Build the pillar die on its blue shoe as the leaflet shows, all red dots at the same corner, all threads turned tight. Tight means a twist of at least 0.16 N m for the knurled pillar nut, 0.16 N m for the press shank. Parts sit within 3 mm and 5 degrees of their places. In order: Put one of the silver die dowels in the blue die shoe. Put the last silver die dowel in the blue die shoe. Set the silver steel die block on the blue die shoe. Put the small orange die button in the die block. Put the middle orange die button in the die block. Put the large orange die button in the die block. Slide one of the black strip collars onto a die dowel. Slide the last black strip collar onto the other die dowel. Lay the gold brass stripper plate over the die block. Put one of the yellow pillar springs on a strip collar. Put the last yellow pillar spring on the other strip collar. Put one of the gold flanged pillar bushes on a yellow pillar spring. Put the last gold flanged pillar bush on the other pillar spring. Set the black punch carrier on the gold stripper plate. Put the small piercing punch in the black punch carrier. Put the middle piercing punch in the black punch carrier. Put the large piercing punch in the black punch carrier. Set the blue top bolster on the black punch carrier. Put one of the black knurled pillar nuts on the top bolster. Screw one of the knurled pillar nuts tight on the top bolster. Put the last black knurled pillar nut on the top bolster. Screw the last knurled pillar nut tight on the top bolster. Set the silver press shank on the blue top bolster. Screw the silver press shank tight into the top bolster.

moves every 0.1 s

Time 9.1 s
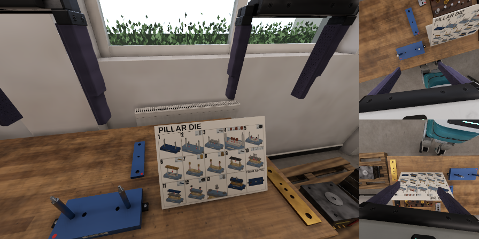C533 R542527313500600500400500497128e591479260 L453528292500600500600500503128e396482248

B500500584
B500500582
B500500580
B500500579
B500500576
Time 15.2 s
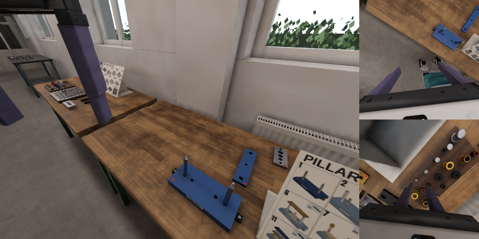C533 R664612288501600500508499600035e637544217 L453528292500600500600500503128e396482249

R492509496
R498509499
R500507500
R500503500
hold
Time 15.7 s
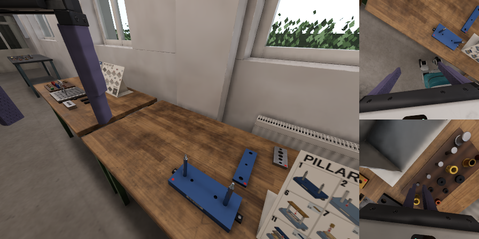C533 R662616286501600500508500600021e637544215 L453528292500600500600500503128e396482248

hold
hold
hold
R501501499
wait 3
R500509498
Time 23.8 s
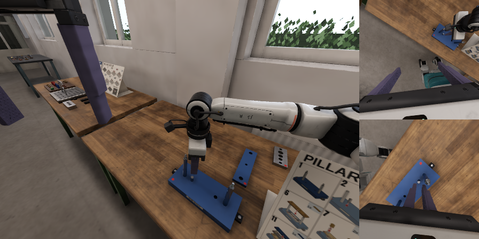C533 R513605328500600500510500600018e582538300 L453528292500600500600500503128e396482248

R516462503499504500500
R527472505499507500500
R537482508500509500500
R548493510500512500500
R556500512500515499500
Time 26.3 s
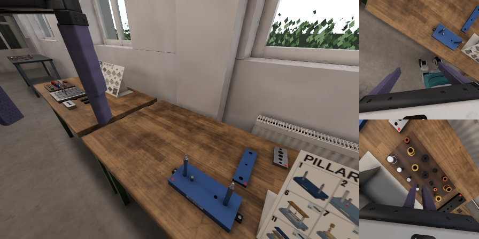C533 R652605299500600500600500504018e638541225 L453528292500600500600500503128e396482248

R541506455499515500500e498506469
R538508459499514500500e497505475
R531511467500511499500
R522513477500508499500
R512516487
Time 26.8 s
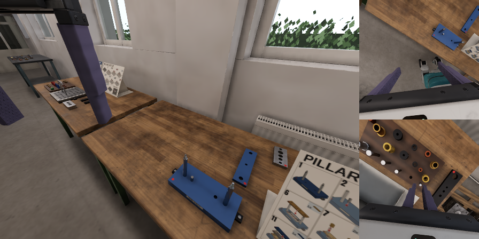C533 R671610280500600500598500481021e636543213 L453528292500600500600500503128e396482249

R504516495500502500500
R501512499
R500507500
hold
R500501500
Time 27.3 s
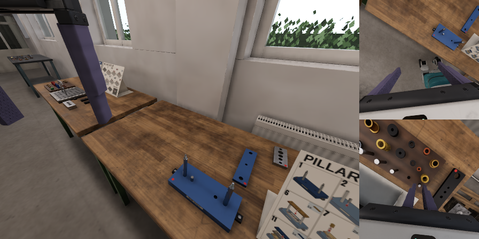C533 R672616278500600500598500479021e636543212 L453528292500600500600500503128e396482248

hold
hold
R500509498
R500519497
R500521497
R501518499500500500478
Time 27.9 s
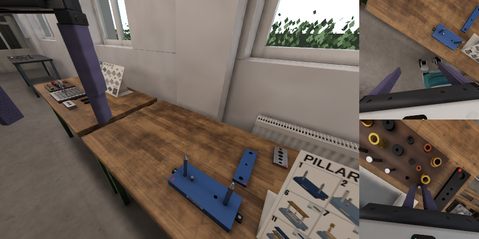C533 R672623277500600500598500479021e636543212 L453528292500600500600500503128e396482248

R501511500
hold
hold
hold
hold
R499498500
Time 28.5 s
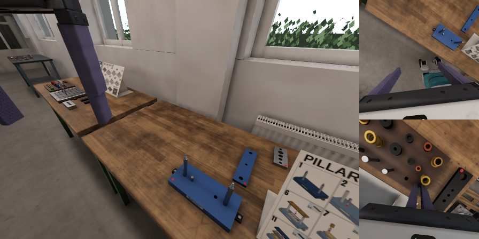C533 R672625277500600500598500479010e636543213 L453528292500600500600500503128e396482248

R499490500
R500481500
R499473502e499503498
R496467505
R489466512499499500500
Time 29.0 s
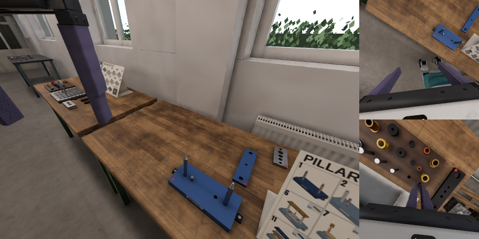C533 R671614278500600501598500479010e636544211 L453528292500600500600500503128e396482248

R482469520499498500500
R472476530499497500500
R465484539500496500500
R460490545500496500500
R457493547500496500500
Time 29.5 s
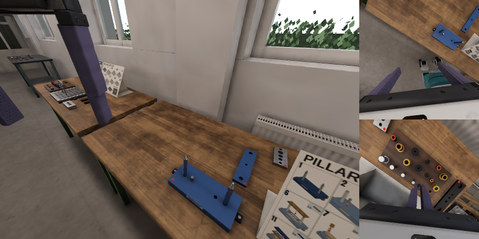C533 R655602295500600499599499484010e638542223 L453528292500600500600500503128e396482248

R456493547500496500500
R456493546500496501500
R454493544501495501500
R451493541501495500500
R447493536501495500500e489493537
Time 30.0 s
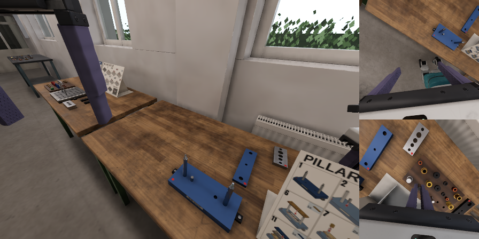C533 R630598320500600499600500493010e635540246 L453528292500600500600500503128e396482248

R444493530500495500500
R441491523500495500500
R439492515500495501500
R437492507501495501500
R437493500500495501500
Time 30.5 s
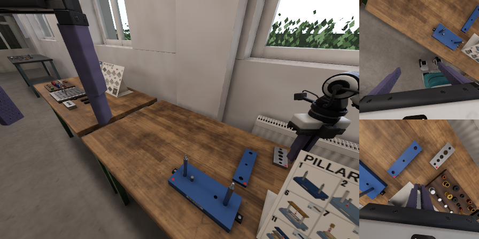C533 R597594330501600500600499502010e628537263 L453528292500600500600500503128e396482248

R437493493500496501500e487493521
R437493487500496501500e487491519
R439493483500495500500
R439493480500496501500
R439493479499496501500
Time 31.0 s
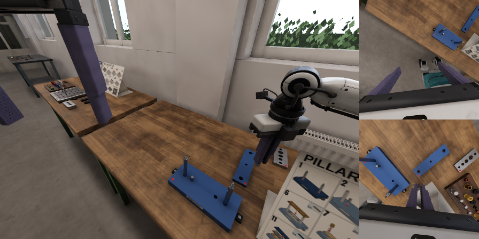C533 R563590323501600500599499510010e620533275 L453528292500600500600500503128e396482248

R441494479499496501500
R446499482500496501500
R453506484500497501500e476496521
R464517487500497501500e479501517
R475527491e485507512
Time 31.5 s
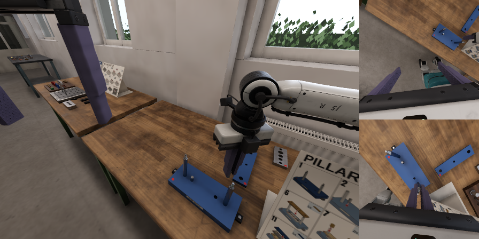C533 R536592313501600500599499517010e606531287 L453528292500600500600500503128e397482248

R485537495e492517508
R493543498e495519505
R498539499500499500500e499517502
R499529500
R500518500
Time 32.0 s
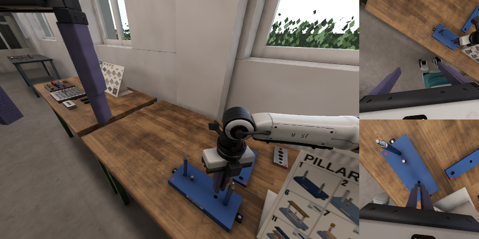C533 R532610312500600499598500518010e603539290 L453528292500600500600500503128e396482248

R500510500
R501505500
R500503500
R500501500
hold
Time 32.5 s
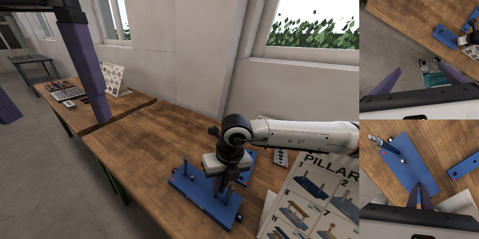C533 R532615312500600500598500518010e603541290 L453528292500600500600500503128e397482248

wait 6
R500501500
R500503500
R500505500
R499506500
R499506500
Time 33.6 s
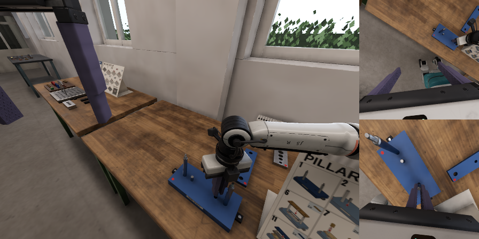C533 R532616312500600500598500518010e603542290 L453528292500600500600500503128e396482248

R500506500
R500506500
R500506500
R500505500
R500505500
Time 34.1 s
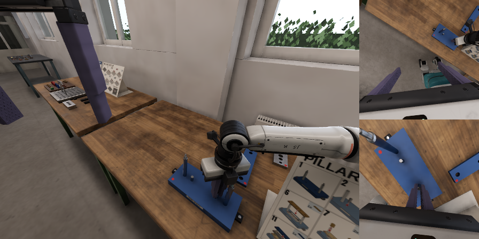C533 R532620312500600500598500518010e603544290 L453528292500600500600500503128e396482248

R500506500
R500506500
R500504500
R500502500
hold
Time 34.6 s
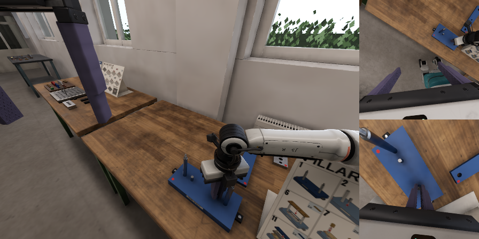C533 R532622312500600500598500518010e603545290 L453528292500600500600500503128e397482248

hold
R500500500500500500510
R500500500500500500508
hold
hold
R500496501
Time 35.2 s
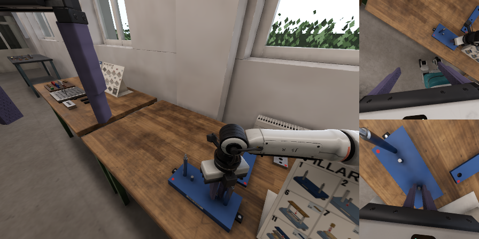C533 R532622312500600500598500518020e603545290 L453528292500600500600500503128e397482248

R501486501500499500500
R505478504499496500503
R511474509498492500500
R518476516498485499508
R527483523497477499500
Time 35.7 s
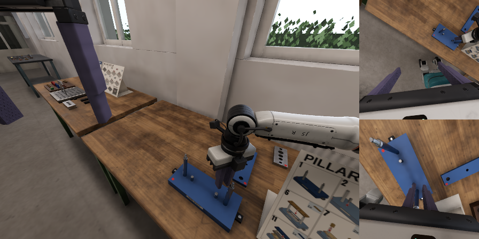C533 R538610317501600498593500536026e605540289 L453528292500600500600500503128e397482248

R536491530496470498511
R543500536496465497500
R549505540496461496507
R552507540496459495500e499499501
R553507538497458495507e499498501
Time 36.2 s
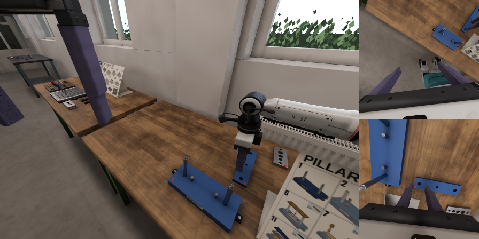C533 R563612337511599493549501587047e607541287 L453529292500600500600500503128e396483248

R556507535498458494500e502497498
R558507533500458493507
R559506531501458493500
R560506528501458493507
R562506524502458494500
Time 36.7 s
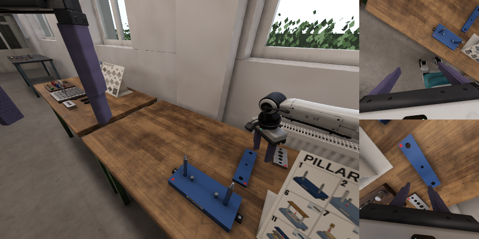C533 R595615354523597506473501596061e611540284 L453528292500600500600500503128e396482248

R561506522503459494507
R559506520504460494500
R553505518504464495503
R543504515504470497500
R530504511503479498500
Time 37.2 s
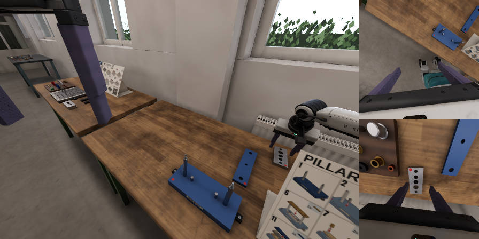C533 R621617363520595525423500564071e621542273 L453528292500600500600500503128e396482248

R517507506502488498500
R507509503
R502508501501498499500
R500506500
R500503500500500500500
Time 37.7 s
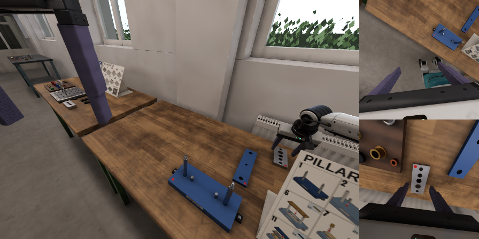C533 R626621365519594529416500554071e622544272 L453528292500600500600500503128e396482248

hold
hold
hold
R501510498
R501520497500501500500
R502523498
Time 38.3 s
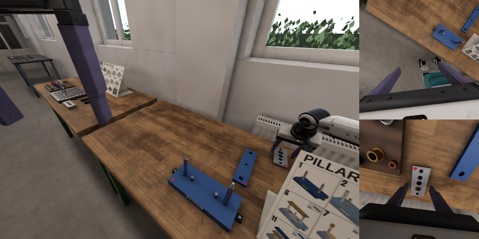C533 R626626364519594528416500555071e622545272 L453528292500600500600500503128e396482248

R500519500500500500460
R499511500500500500460
R499504500500500500460
R500500500
hold
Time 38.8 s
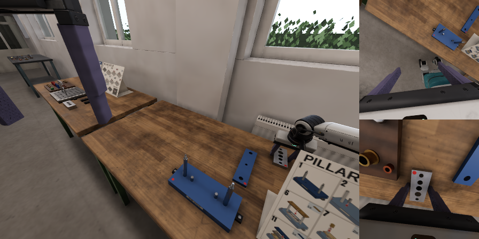C533 R626631364519594528416500555055e621547273 L453528292500600500600500503128e396482248

R500499500500500500460
R499499500500500500490
R495496498501502500490
R488491495500506500490
R476484491500511500500
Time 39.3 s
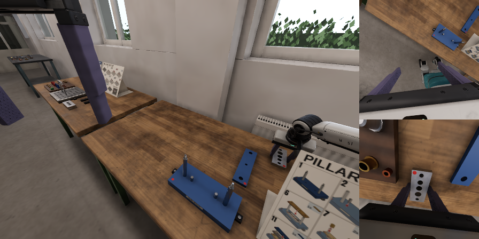C533 R622630362521594526420501560056e621547272 L453528292500600500600500503128e396482248

R464478487501516500500e499487503
R454473482501520500500
R448470479500523500500
R445470477500525500500
R445471477500525500500
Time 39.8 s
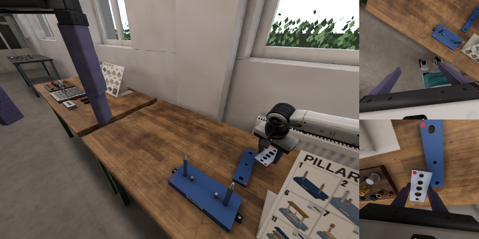C533 R596616351530594516452501588056e618541277 L453528292500600500600500503128e396482248

R444471477500525500500
R444472477500525501500
R443471477501525500500e472488523
R443471476500525500500e467487524
R443471476500525500500e463480523
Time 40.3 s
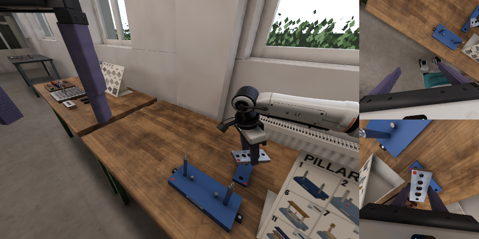C533 R566602338534594501497500600056e604535289 L453528292500600500600500503128e396482248

R443472476500525500500e461466518
R443471477500525500500e458460514
R443471477500525500500e456463510
R444474477500525500500e459473507
R448479479500523500500e462478504
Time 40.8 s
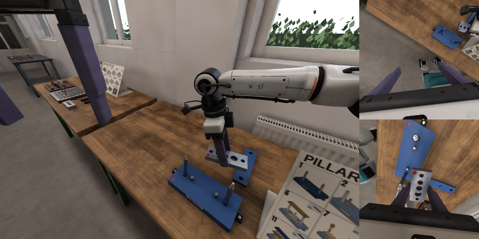C533 R536589325531594485543500590056e581519297 L453528292500600500600500503128e396482248

R457489483500519500500e469484502
R466501487500515500500e476495503
R476517490500510500500e483506505
R484530493500506500500e489513506
R491539497500503500500e493520507
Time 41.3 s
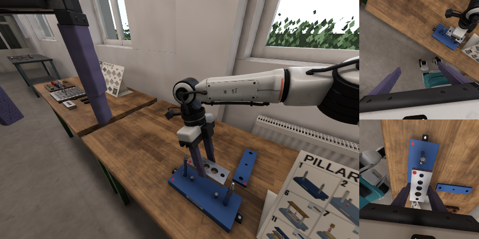C533 R522598320527594479561500579056e569518299 L453528292500600500600500503128e396482248

R496543499e496521506
R500537499e497519505
R500527499e498514503
R500516500e498508502
R499508500e498504501
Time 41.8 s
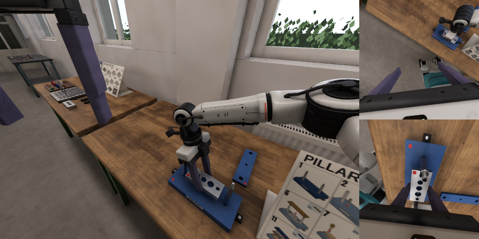C533 R522614320527594479562500579056e567528302 L453528292500600500600500503128e396482248

R499502500e499501500
R500501500e500501500
hold
hold
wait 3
R499497499
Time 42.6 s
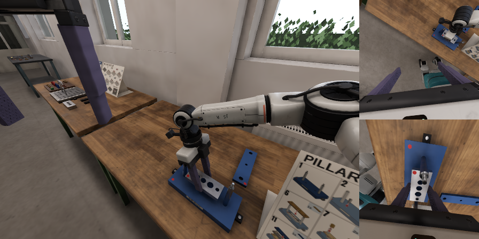C533 R522616320527594479562500579056e567528302 L453528292500600500600500503128e396482248

hold
hold
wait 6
R500499500500501500500
R501501499
R502502499
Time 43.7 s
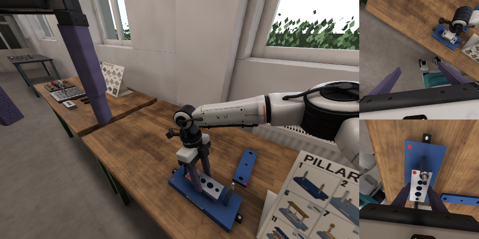C533 R521616319527594479562500578056e568529302 L453528292500600500600500503128e396482248

R501503499
R500503500
R500503500
R500503500
R499503500
